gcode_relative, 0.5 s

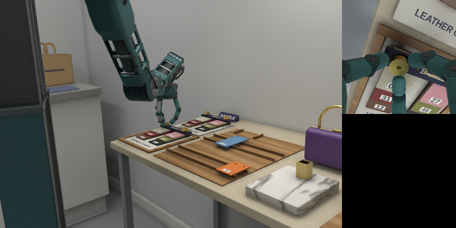R 332 411 844, 0 -1 -100, 29 -96 1, 28, tips 0 -23 152, 19 11 152, -19 11 152. Base. Camera 4 -830 1193, 26 93 -24, 96 -28 -4

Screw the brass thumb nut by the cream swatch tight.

G91 G1 X0.2 Y1.0 Z-1.8 A0.0 B0.3 C51.7 S21.8
M100 (thumb) 0.0 2.6 0.8
M100 (index) -3.5 -2.1 0.3
M100 (middle) 2.5 -1.1 -0.1
